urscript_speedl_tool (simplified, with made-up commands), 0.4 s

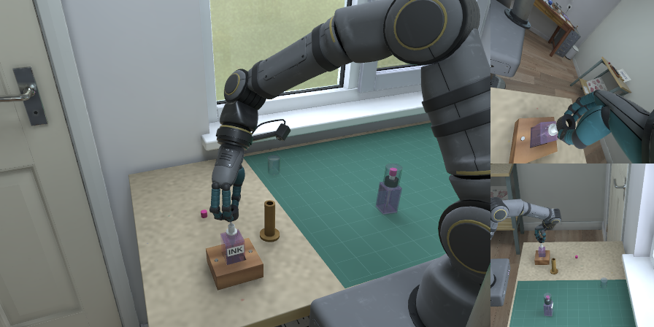R -38 377 535, 0 100 0, -43 0 -90, 20, tips 13 22 104, 21 55 105, 5 55 105. Base. Camera 518, -1 47 88, 100 3 0

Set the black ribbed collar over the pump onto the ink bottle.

speedl(in_tool([-0.002, -0.002, 0.008, 0.01, 0.01, -1.96]), a=5)
rq_move(237)
set_thumb([0.000, 0.000, 0.000])
set_index([0.000, 0.000, 0.000])
set_middle([0.000, 0.000, 0.000])
set_base([0.000, 0.000, 0.000])
